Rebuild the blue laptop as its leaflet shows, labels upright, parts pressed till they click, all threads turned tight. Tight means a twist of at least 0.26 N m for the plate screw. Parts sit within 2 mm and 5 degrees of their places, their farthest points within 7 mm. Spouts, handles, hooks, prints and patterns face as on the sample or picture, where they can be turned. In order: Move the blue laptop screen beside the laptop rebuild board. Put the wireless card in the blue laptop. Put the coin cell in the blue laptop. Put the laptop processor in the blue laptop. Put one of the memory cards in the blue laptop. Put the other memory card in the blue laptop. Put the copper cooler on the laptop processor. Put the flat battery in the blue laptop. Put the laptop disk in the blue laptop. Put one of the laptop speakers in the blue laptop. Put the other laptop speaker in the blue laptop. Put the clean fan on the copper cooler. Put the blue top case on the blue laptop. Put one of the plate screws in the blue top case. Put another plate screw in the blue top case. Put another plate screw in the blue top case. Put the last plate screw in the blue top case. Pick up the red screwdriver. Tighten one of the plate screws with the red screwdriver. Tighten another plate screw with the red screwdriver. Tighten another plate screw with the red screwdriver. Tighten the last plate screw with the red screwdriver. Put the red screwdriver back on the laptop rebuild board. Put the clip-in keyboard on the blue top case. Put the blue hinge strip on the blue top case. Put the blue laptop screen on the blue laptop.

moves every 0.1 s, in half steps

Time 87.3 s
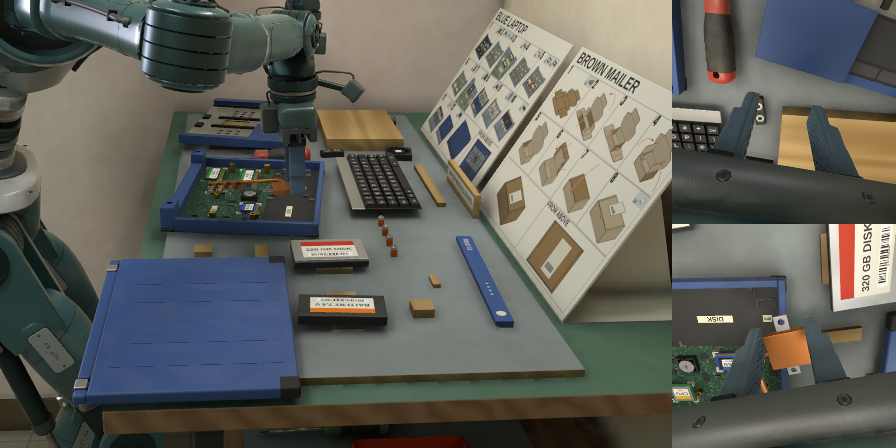C522 R487608545503600501526500403035e465544473 L487601650501600499504501600044e425528689

R448500571500430502500
R448500573500430502500e546500553
R445500576500430502500
R445500578500432502500
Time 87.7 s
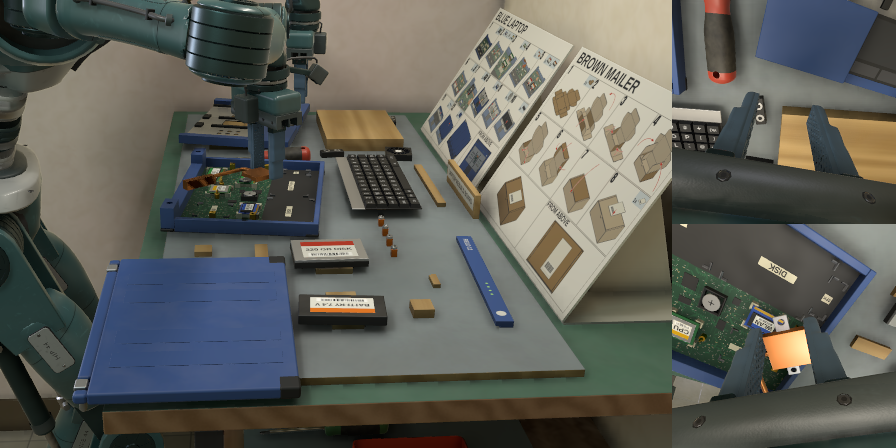C522 R476608561501600502571500430035e475545485 L487601650501600499504501600044e425528689

R441502582500432502500
R438500584498432502500
R440504584498436502500
R445518576500442502500
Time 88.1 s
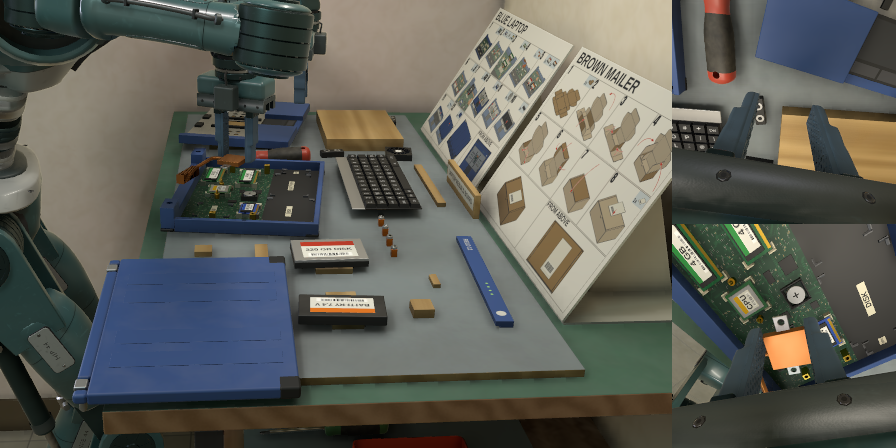C522 R463608578499600500596501472035e485547506 L487601650501600499504501600044e425528689

R455536563500452502500
R474546537500468500500
R490544513500484500500
R498528500500494500500
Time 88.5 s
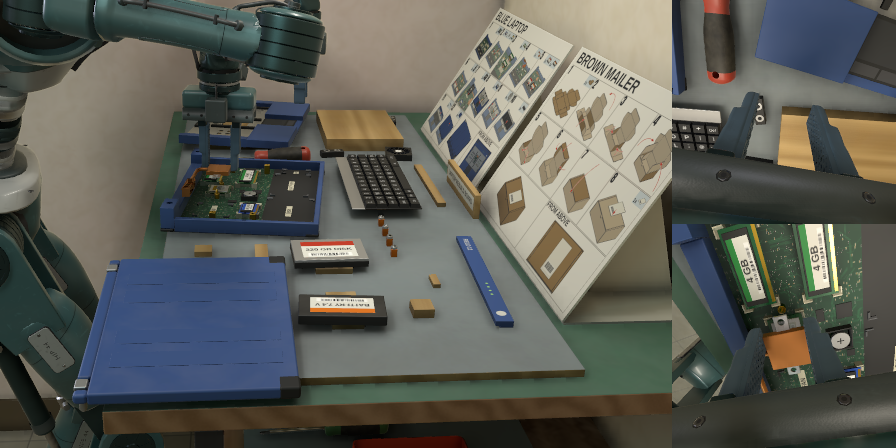C522 R456617587499600500600501498035e487552518 L487601650501600499504501600044e425528689

hold
hold
hold
R502504498502502500500
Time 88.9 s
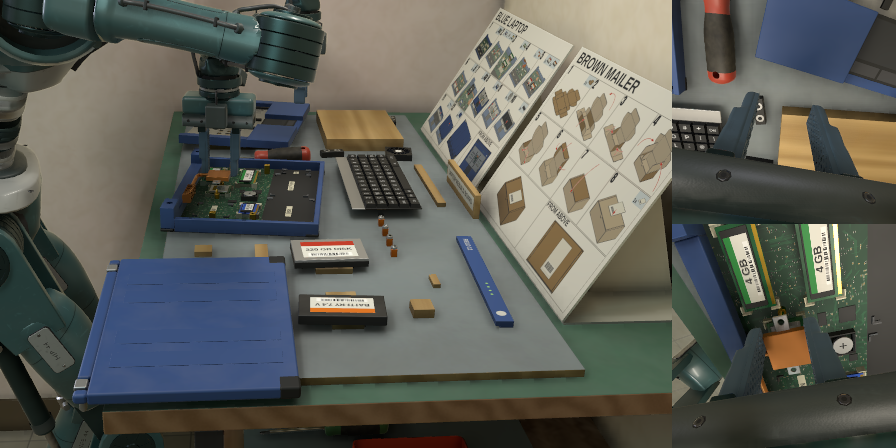C522 R456618587499600500600501499035e486553518 L487601650501600499504501600044e425528689

R504508498
R502510498
R500510500500500502500
R500506500
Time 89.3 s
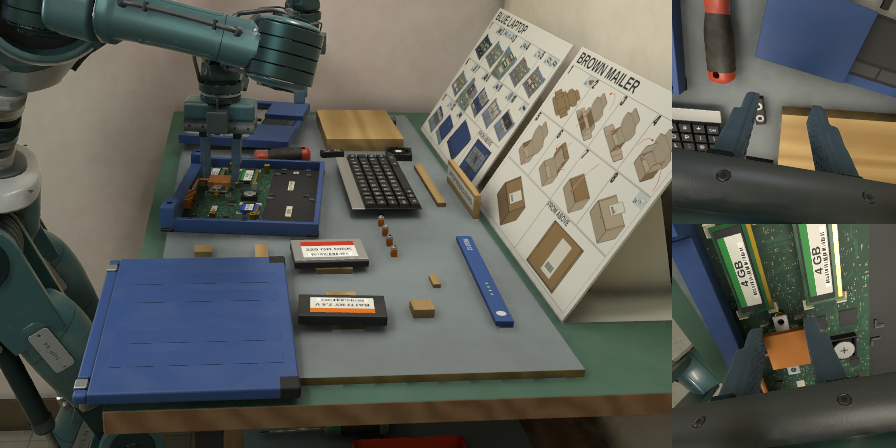C522 R456620587498600501600502498035e486554517 L487601650501600499504501600044e425528689

hold
hold
R498506500
R498510502
R498510502
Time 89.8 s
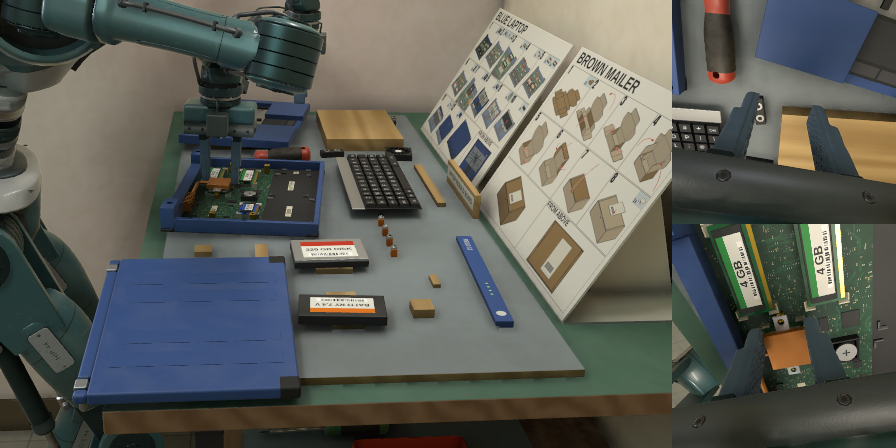C522 R456621587498600501600502498035e486555517 L487601650501600499504501600044e425528689

R500506500
R500508500
R500512500
R500516500
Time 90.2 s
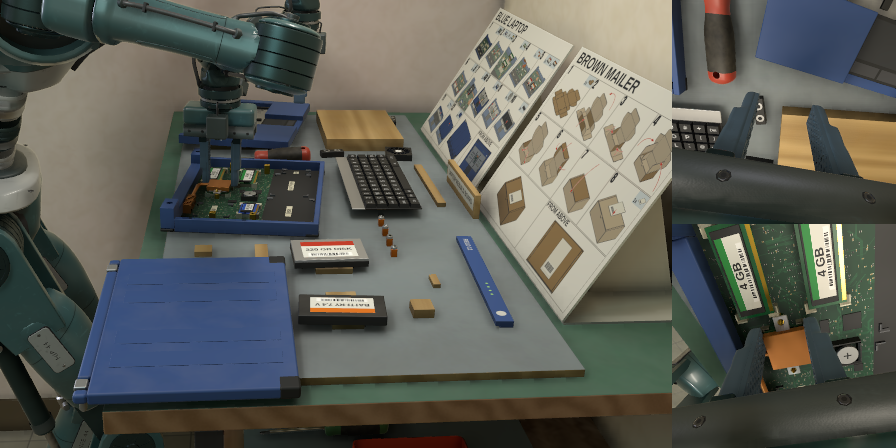C522 R456622587498600501600502498035e486555518 L487601650501600499504501600044e425528689

R500522500
R500526500
R500532500
hold
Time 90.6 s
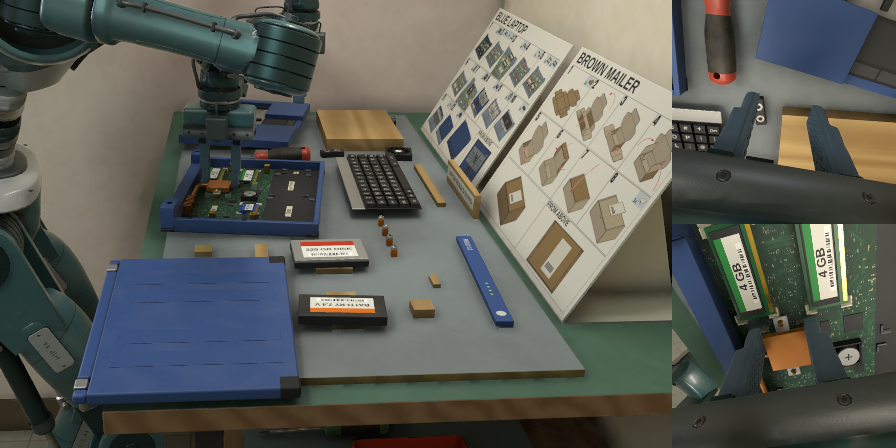C522 R456623587498600501600502498036e486556518 L487601650501600499504501600044e425528689

hold
hold
R500516500e500502502
R500508500e502494500
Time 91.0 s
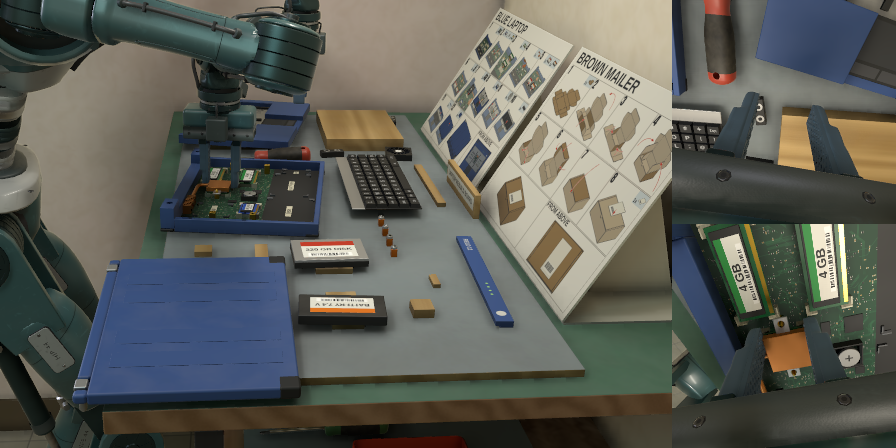C522 R456623587498600501600502498035e486555518 L487601650501600499504501600044e425528689

R500502500e500498502
R500498500
R500496500
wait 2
R500498500500500500510
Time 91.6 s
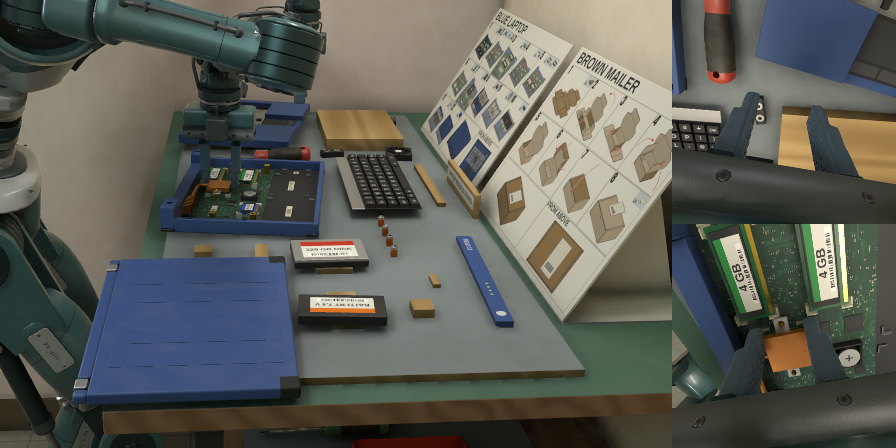C522 R456623587498600501600502498035e486555518 L487601650501600499504501600044e425528689

R500500500500500500509
hold
R500498500
R498476500
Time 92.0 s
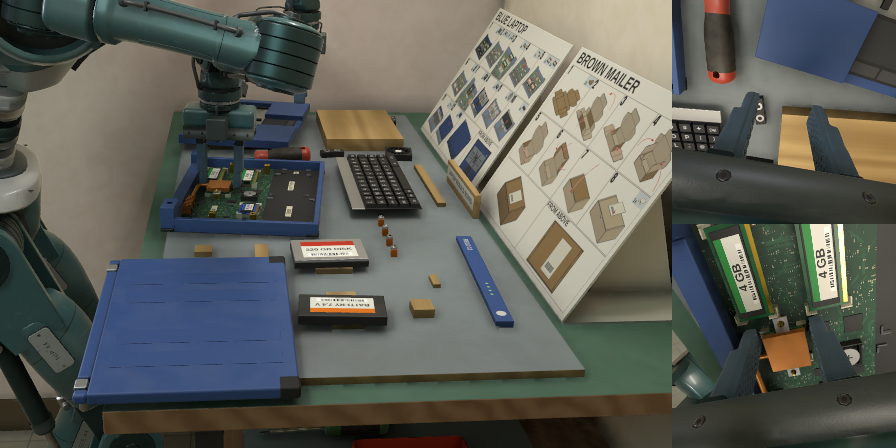C522 R456623587498600501600502498044e486555518 L487601650501600499504501600044e425528689

R500450496500502502500
R511436475500512500500
R524436448500522500524
R535458421500528500500
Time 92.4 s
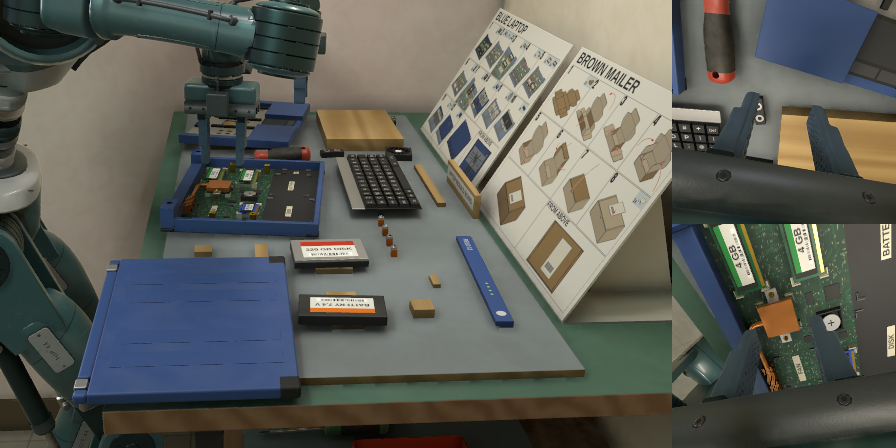C522 R458610582498600501599502490047e486548511 L487601650501600499504501600044e425528689

R543484404500532500500
R546498396498538500500
R546500396498540500500
R546500396498542500500
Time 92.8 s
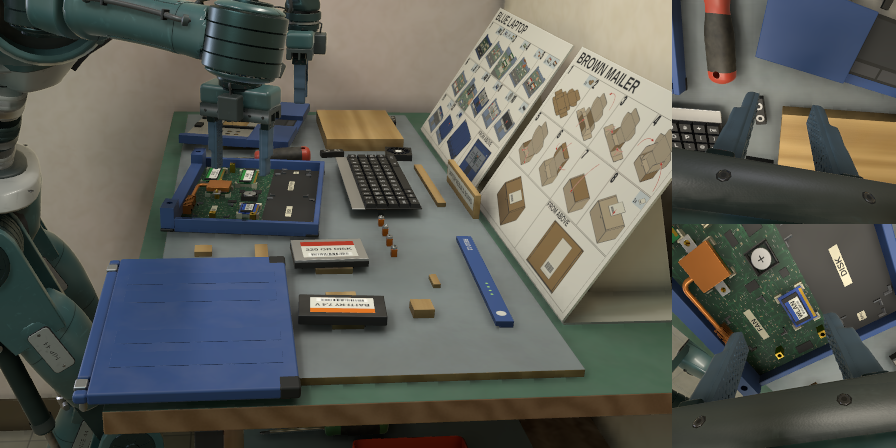C522 R468608561499600501593502464068e475545485 L487601650501600499504501600044e425528689

R546500396500544500500
R546502396500546500500
R548502397498546500500
R548500397498546500500
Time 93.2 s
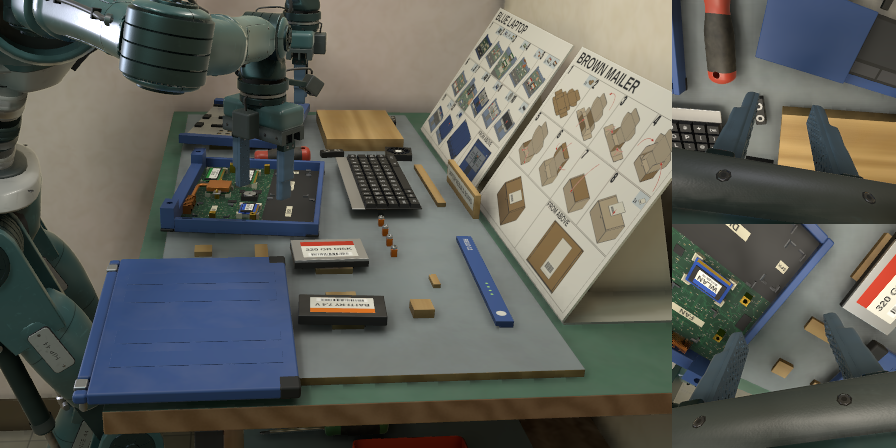C522 R478608539499600502576502435068e458543466 L487601650501600499504501600044e425528689

R546500396498546500500
R546500396498546500500
R546500398498546500500
R548500397500544500500
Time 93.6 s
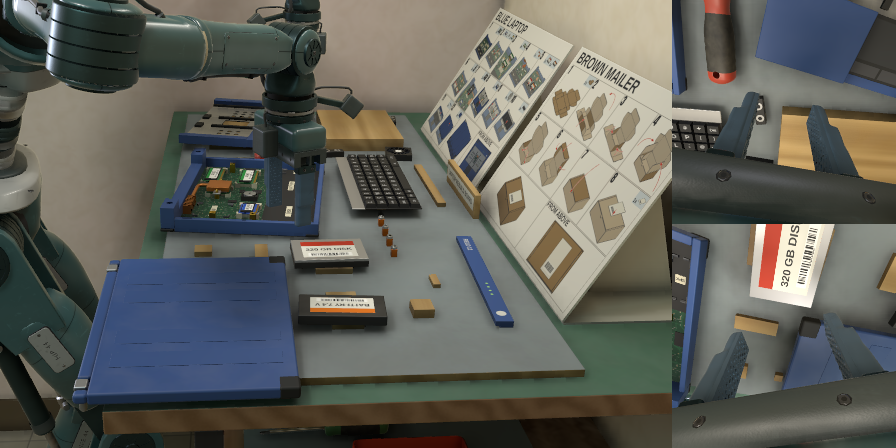C522 R489608517499600501550501413068e443541457 L487601650501600499504501600044e425528689

R546500396500542500500
R546500396498540500500
R546502398498538500500
R545506400498534500500
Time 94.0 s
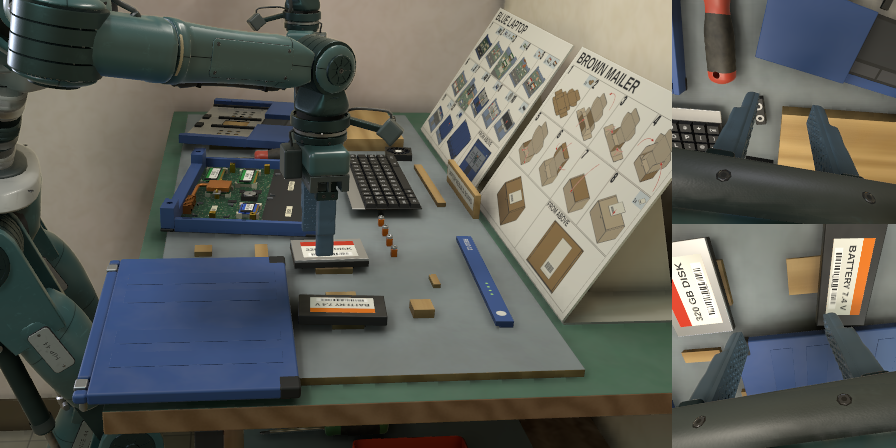C522 R499608495499600501521501402068e437540455 L487601650501600499504501600044e425528689

R542514408498530500500
R527528439498524500500
R511538473498514498500
R503528494500506498500
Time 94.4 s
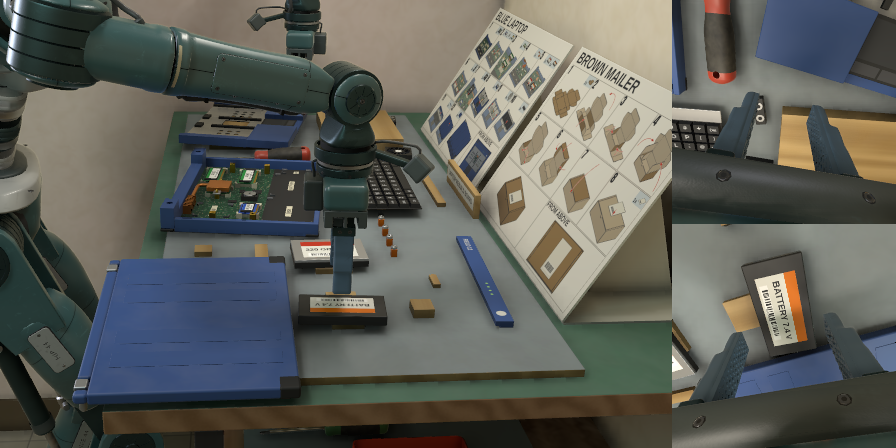C522 R505614481499600500504500400068e437540455 L487601650501600499504501600044e425528689

R502510500500502500500
hold
hold
R502512502
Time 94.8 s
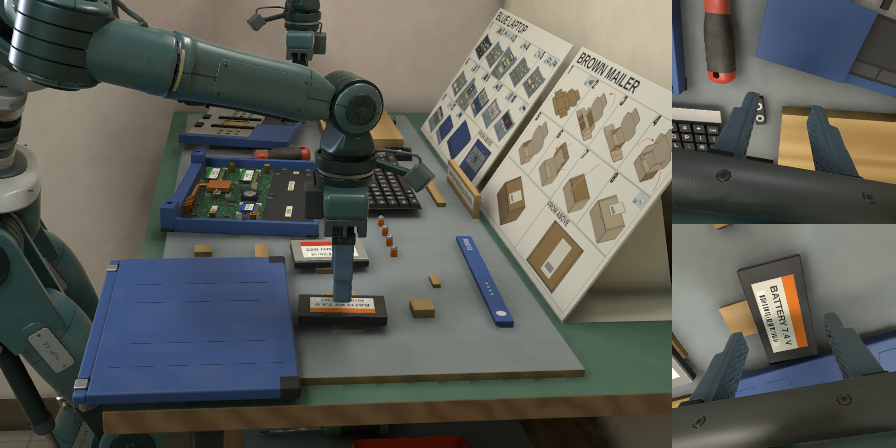C522 R505615481499600500503500400068e438540455 L487601650501600499504501600044e425528689

R504526502
R504532500
R502530500500498500500
R500524500
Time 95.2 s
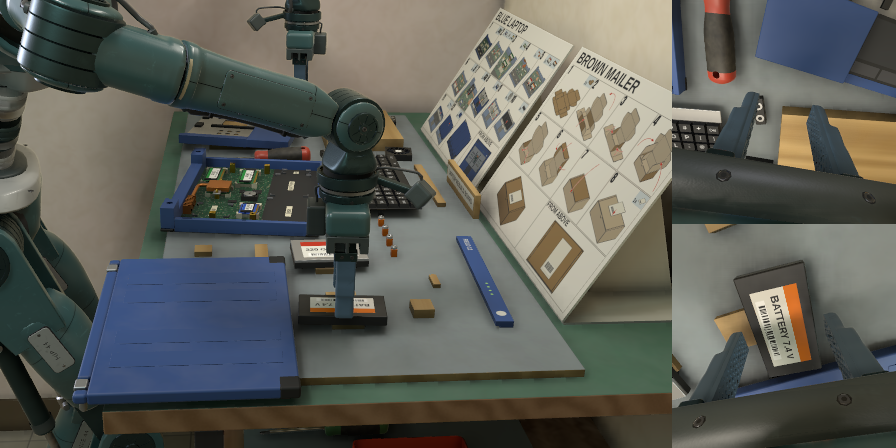C522 R506621481499600500503500400068e440541456 L487601650501600499504501600044e425528689

R500518500
hold
R500502500
R500500500500500500475
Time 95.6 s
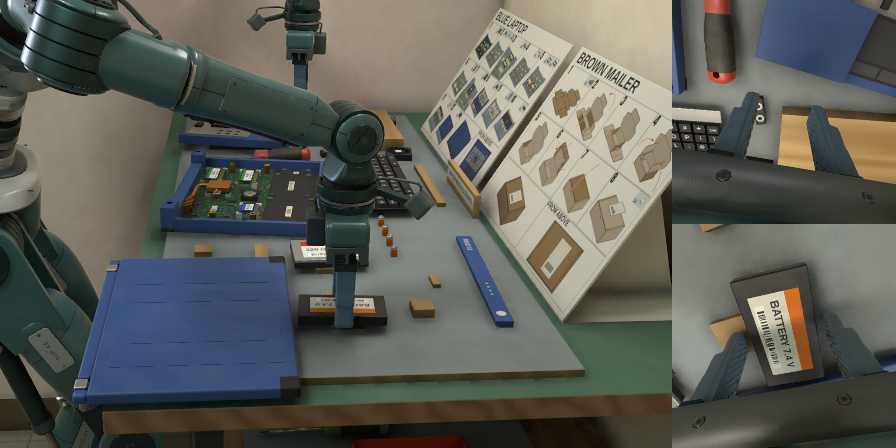C522 R506623481499600500504500400068e440541456 L487601650501600499504501600044e425528689

hold
hold
hold
hold
hold
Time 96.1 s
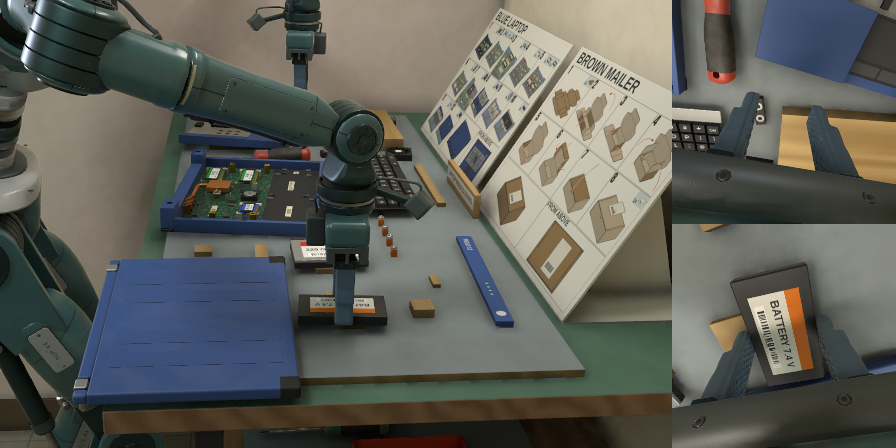C522 R506623481499600500504500400055e440541456 L487601650501600499504501600044e425528689

R500478500
R500452504500502500500
R498432520500510498500
R493430542500520500500
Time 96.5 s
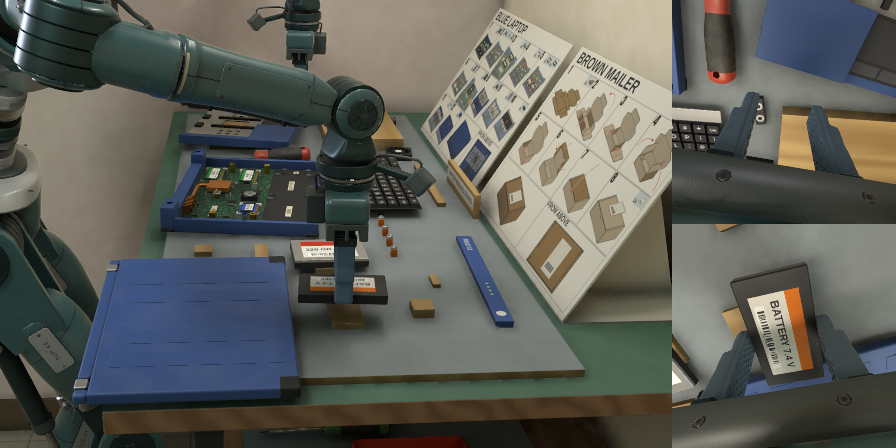C522 R506615483500600500501500400055e438540455 L487601650501600499504501600044e425528689

R488452569500528500500
R484480593500532500500
R482496603500536500500
R482500605500538502500
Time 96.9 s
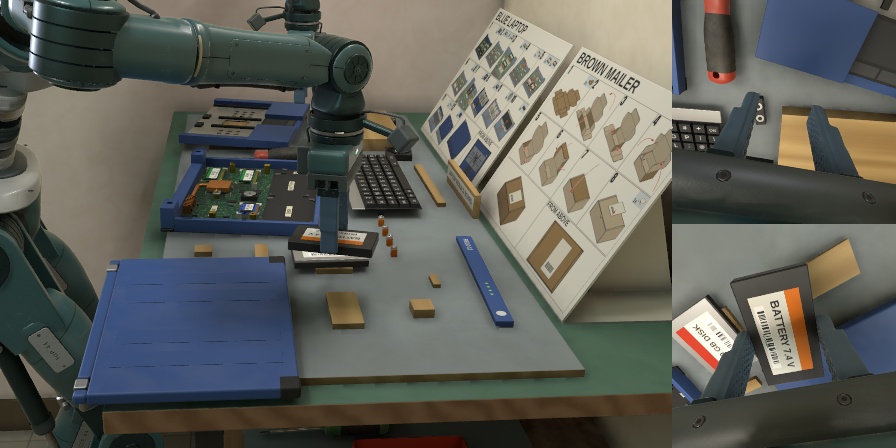C522 R503608500500600499478500402055e442541457 L487601650501600499504501600044e425528689

R480500606502542502500
R482500605502544500500
R482500603500544500500e558510535
R482500605500546500500e562508541
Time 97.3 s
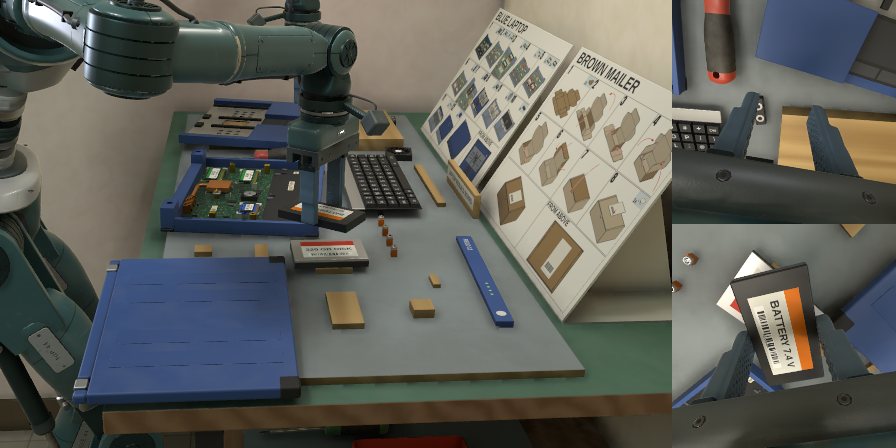C522 R498608523499600499449499414055e454544463 L487601650501600499504501600044e425528689

R482498605500548498500
R482500605502548500500
R482500605502548500500
R482500605502548500500
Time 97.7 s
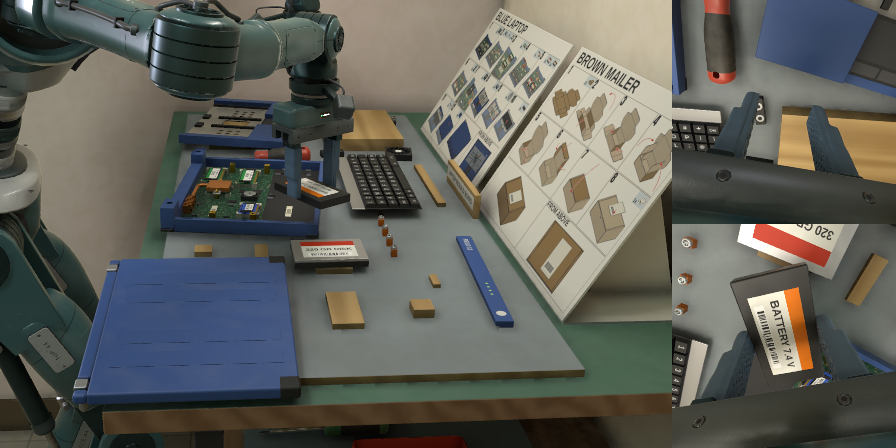C522 R494608545500600500423500437055e467547475 L487601650501600499504501600044e425528689

R482500603500548500500
R482500603500546500500
R482500605500544500500e551510586
R482498605500542500500e546506594
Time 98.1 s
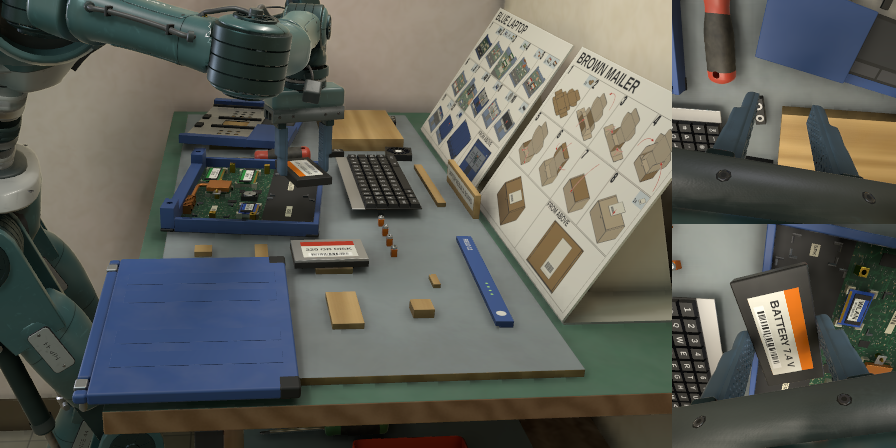C522 R490609567499600499406499466055e479550493 L487601650501600499504501600044e425528689

R482498605502540498500
R482504603502536498500
R484518591500532500500
R488534575500528500500
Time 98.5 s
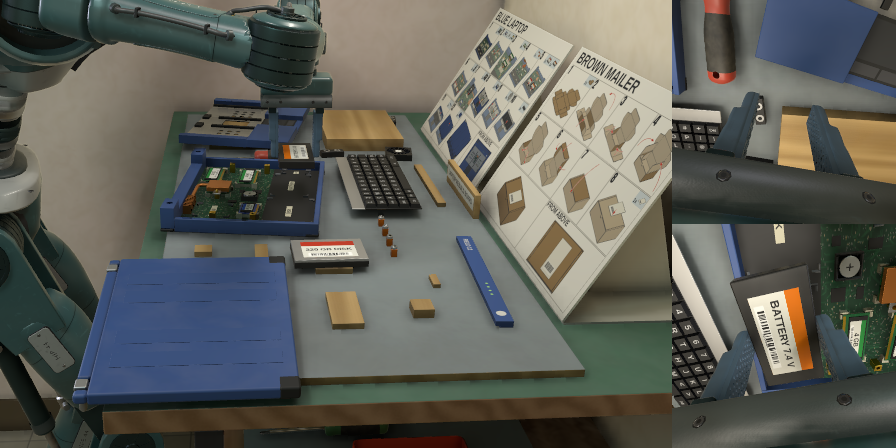C522 R486610589500600499400500492055e486553514 L487601650501600499504501600044e425528689

R493546544502518500500
R496544514502508500500
R500528500
R500510498
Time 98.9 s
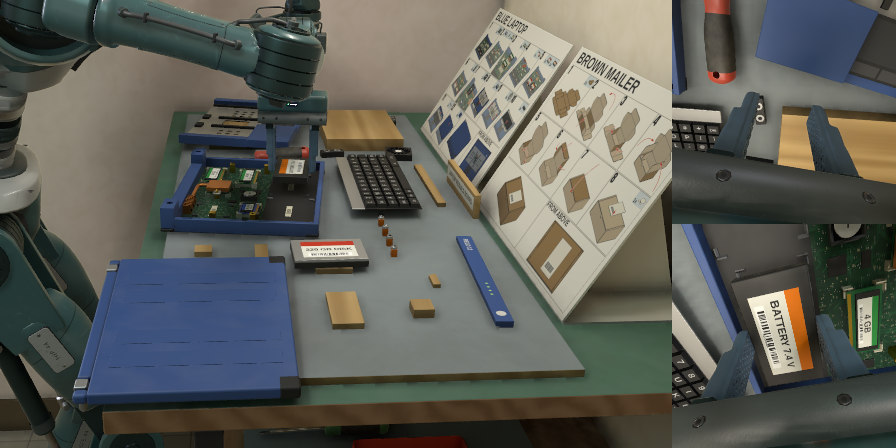C522 R485618595499600500400499501055e486557520 L487601650501600499504501600044e425528689

hold
hold
R500506500
R498514500
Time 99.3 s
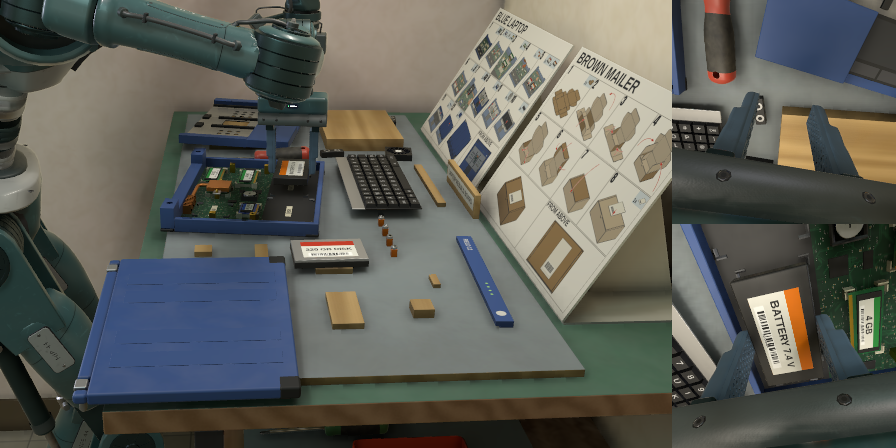C522 R485619594500600500400500501055e486558520 L487601650501600499504501600044e425528689

R498516500
R500512500
R500508500
hold
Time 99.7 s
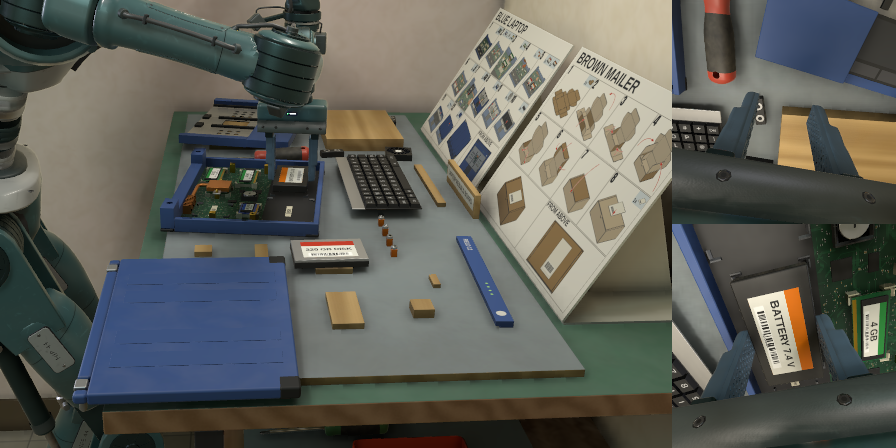C522 R485622594499600500400499501055e485559520 L487601650501600499504501600044e425528689

hold
hold
R500502500
R500504498
R500506498
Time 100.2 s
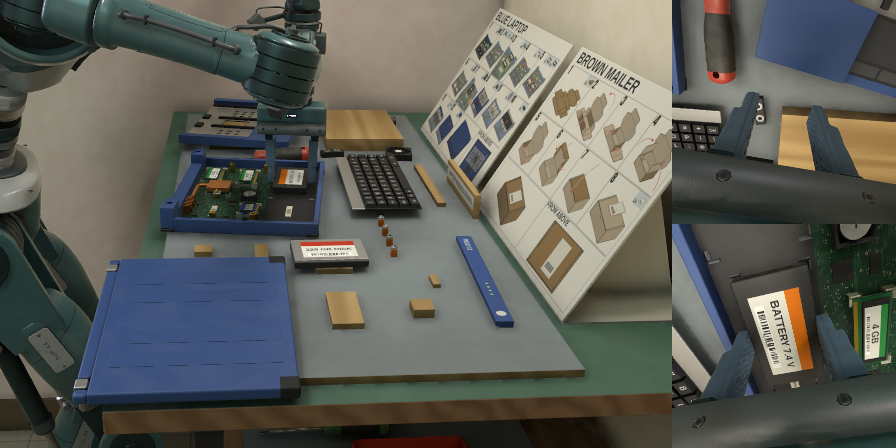C522 R485623594499600500400499501055e485559520 L487601650501600499504501600044e425528689

R500506500
R500508500
R500510500
R500514500
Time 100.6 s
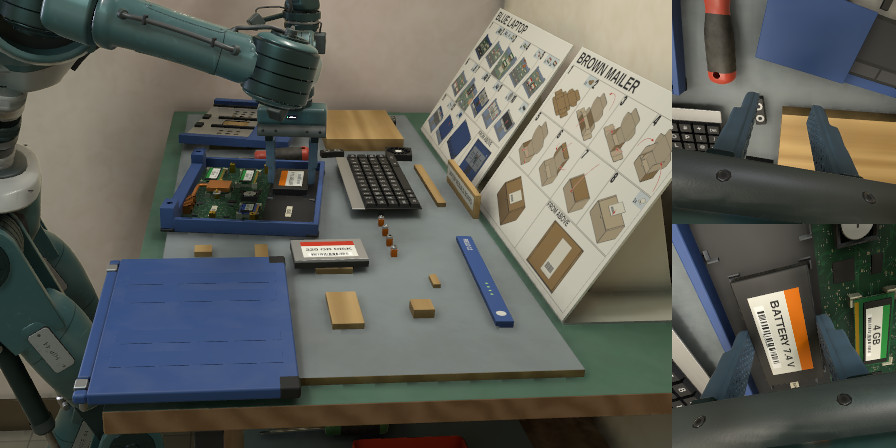C522 R485623594500600500400500501055e485560520 L487601650501600499504501600044e425528689

R500520500
R500526500
R500530498
R500532498
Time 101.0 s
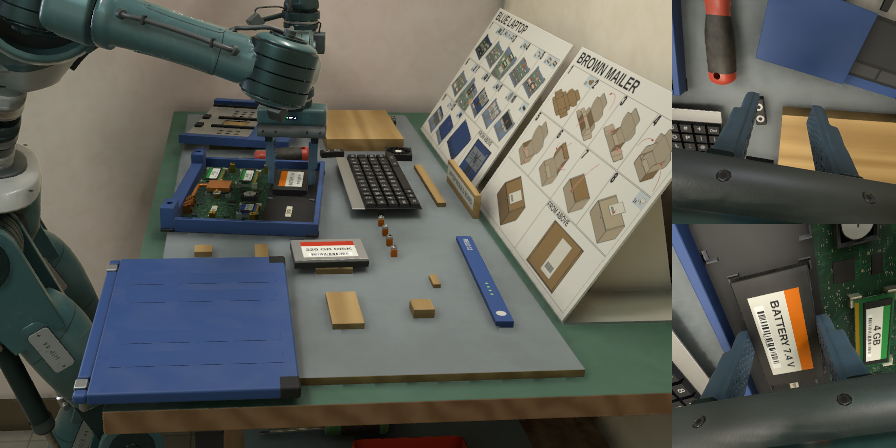C522 R485623594500600500400500501055e485560520 L487601650501600499504501600044e425528689

hold
hold
R500518498
R500506498
R500500498
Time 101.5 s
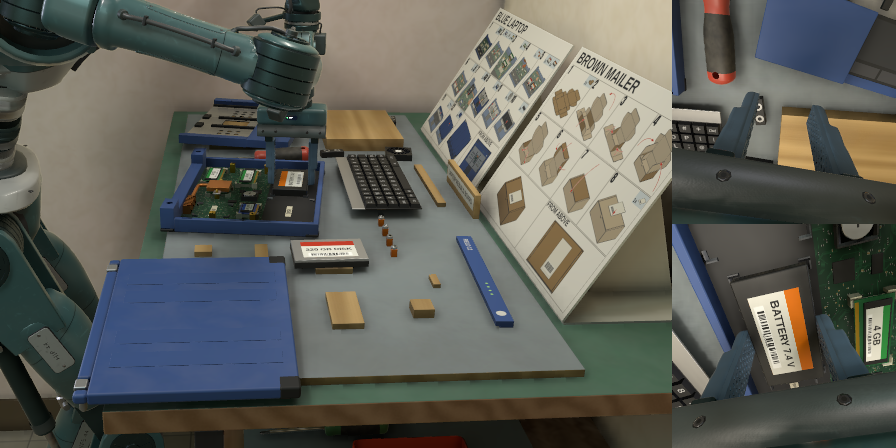C522 R485623594500600500400500501055e485560520 L487601650501600499504501600044e425528689

R500496500
hold
hold
R500498500500500500510
R500498500500500500508
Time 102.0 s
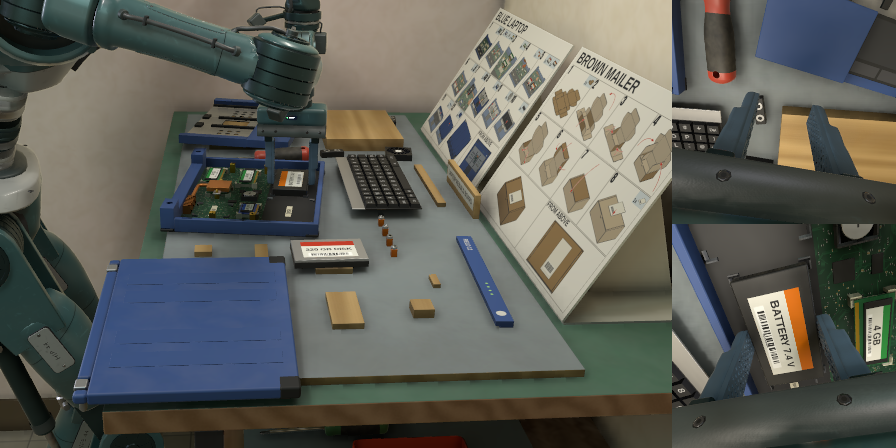C522 R485623594500600500400500501061e485560520 L487601650501600499504501600044e425528689

hold
R500498498
R500480500
R500456496
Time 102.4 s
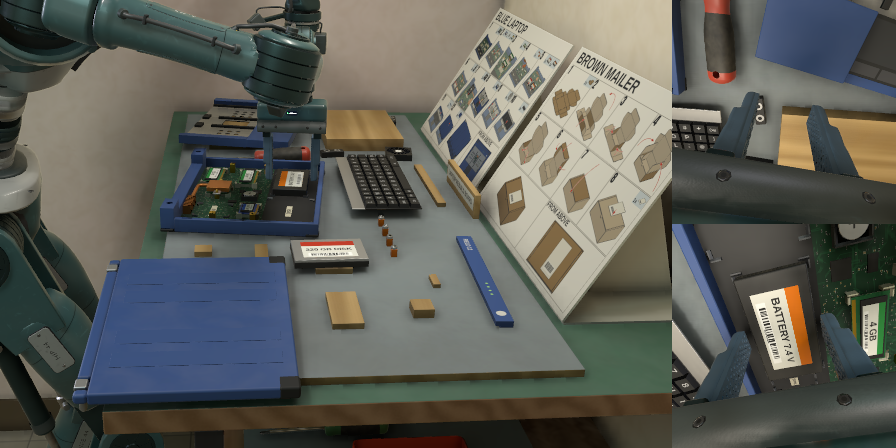C522 R485620594500600500400500501063e485559519 L487601650501600499504501600044e425528689

R504436478
R509432457498498500540
R514454429498496500540
R518480407500494500540
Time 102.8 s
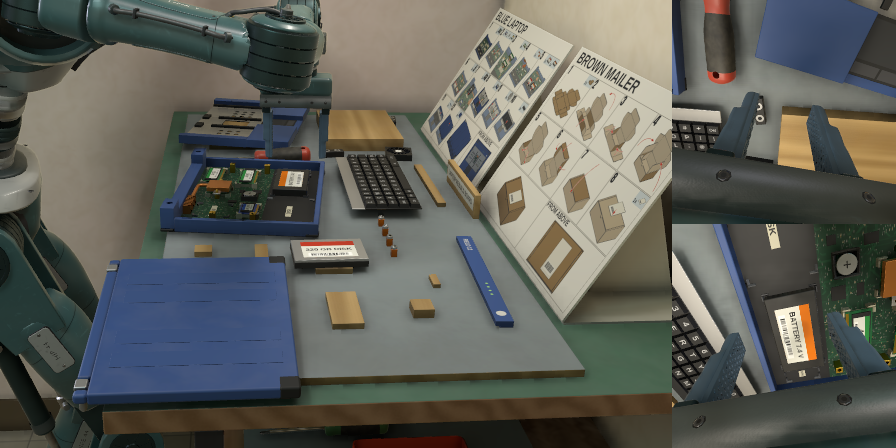C522 R487609583500600499400500499078e485553511 L487601650501600499504501600044e425528689

R522496396500494500536
R522500394500494500500
R522500396500494502500
R522500398500494502500e451482414
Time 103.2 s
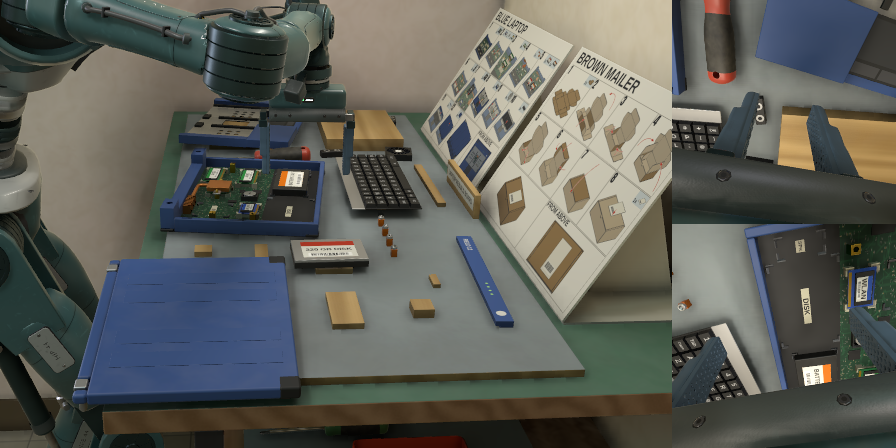C522 R492608561500600500400500494110e477550489 L487601650501600499504501600044e425528689

R520502398500492500500e447478420
R522502396498492500500
R522500396498494500500
R522500396500494500500
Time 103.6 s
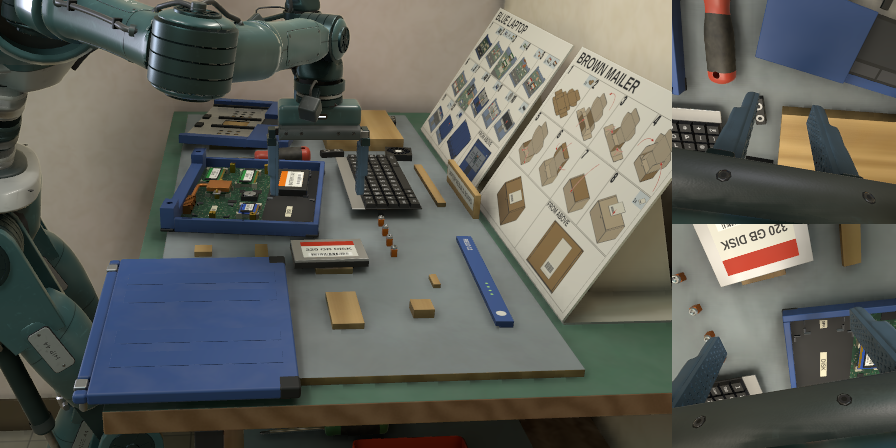C522 R497608538500600500401500489110e465546473 L487601650501600499504501600044e425528689

R521508402
R520516412500496500500
R512528443
R505536476498498500500
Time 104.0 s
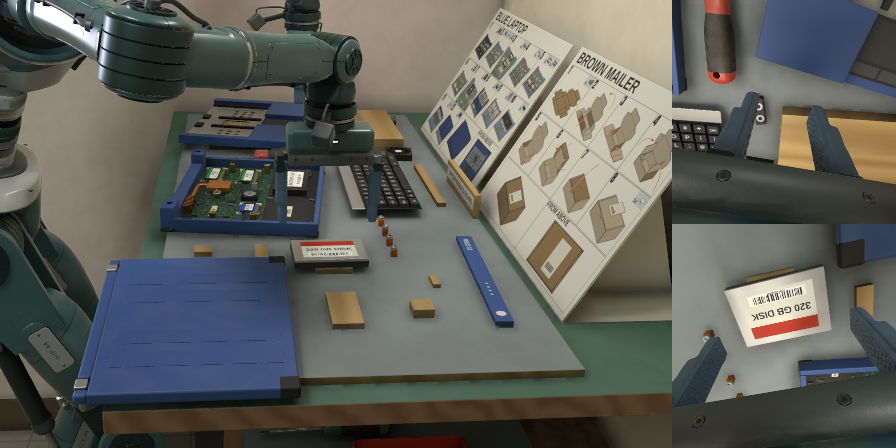C522 R500613523500600500401500486110e455545464 L487601650501600499504501600044e425528689

R501528494
hold
hold
hold
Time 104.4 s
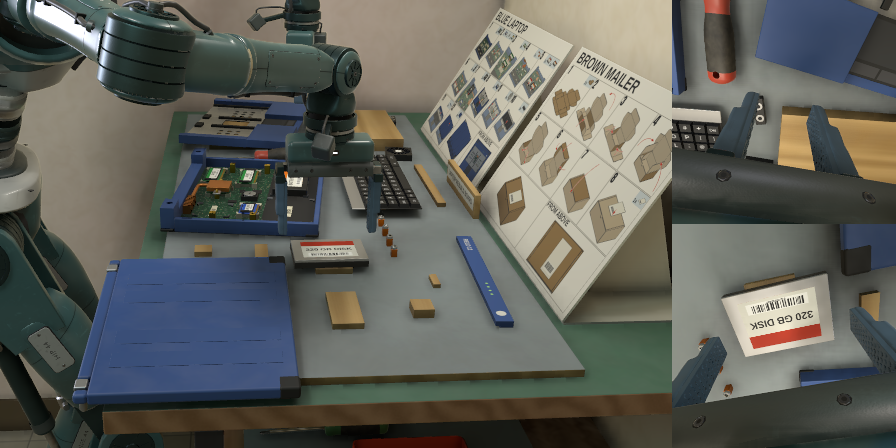C522 R500615523500600500401500486110e455545465 L487601650501600499504501600044e425528689

R504512502
R506526503
R504532500
R502532500502498500500
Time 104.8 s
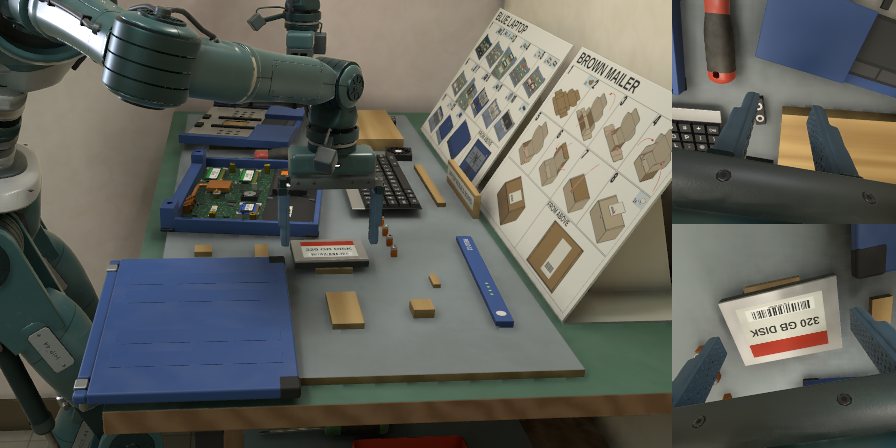C522 R501620523500600500401500486110e456547465 L487601650501600499504501600044e425528689

R500526500
R500518500500500500500
R500508500
hold
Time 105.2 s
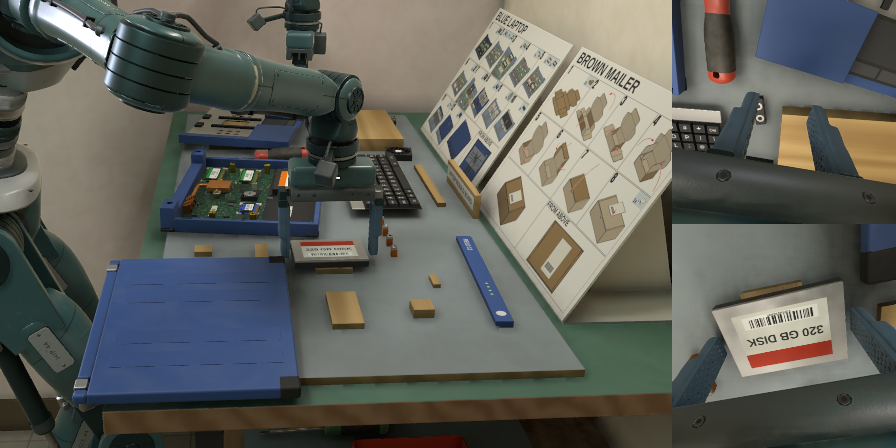C522 R501624523500600500401500486110e457548466 L487601650501600499504501600044e425528689

R500500500
R500500500500500500477
hold
hold
hold
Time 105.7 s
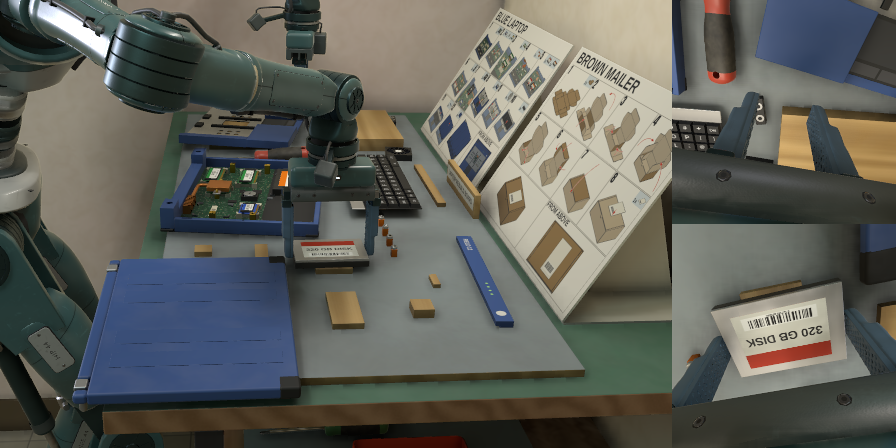C522 R501624523500600500401500486099e457548466 L487601650501600499504501600044e425528689

hold
hold
R500478500
R500454502500496500500
R494434515500482500500
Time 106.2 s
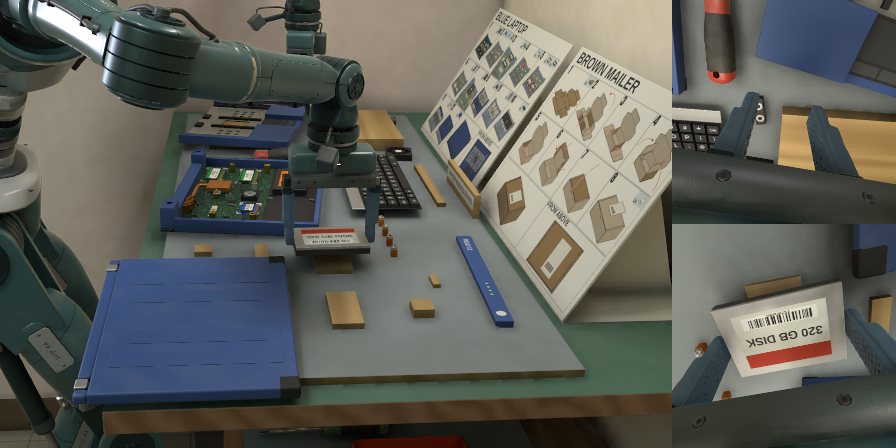C522 R501617523500600500401500483099e456547465 L487601650501600499504501600044e425528689

R488430531500464500500
R480448554500446500500
R474476572500436500500e535496526
R471494577500434500500e541502533
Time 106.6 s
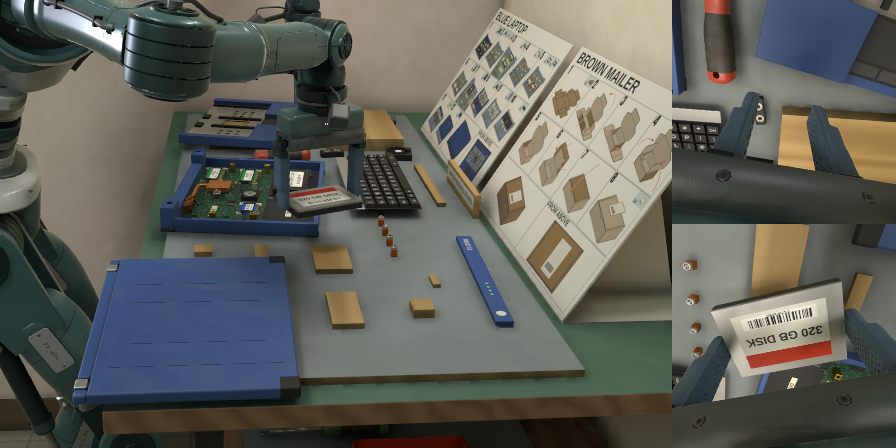C522 R497608535500600500416500445099e460545468 L487601650501600499504501600044e425528689

R474498574500434500500
R474500572500434500500
R474500572500434500500
R472500573500432500500
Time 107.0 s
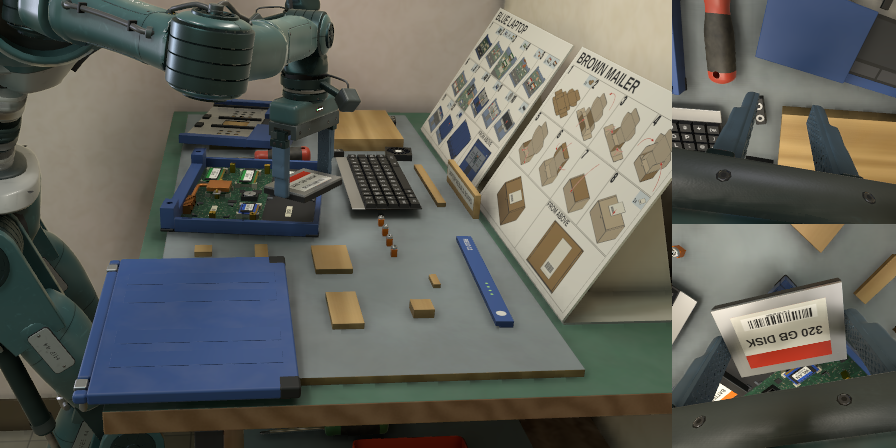C522 R491608551500600500453500412099e469547477 L487601650501600499504501600044e425528689

R473504576500434500500
R476520570500438500500
R477536560500446500500
R486544535502464500500
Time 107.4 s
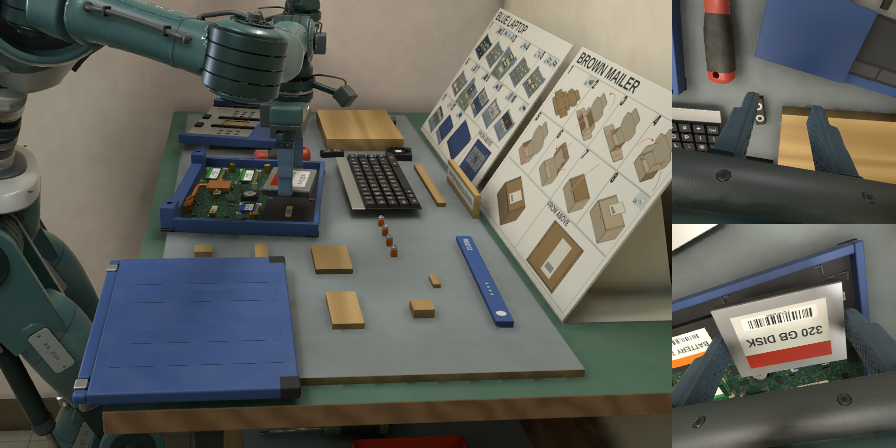C522 R485614565500600500495500400099e477551489 L487601650501600499504501600044e425528689

R495542511502484500500
R500524500
R500508500500500500500
hold
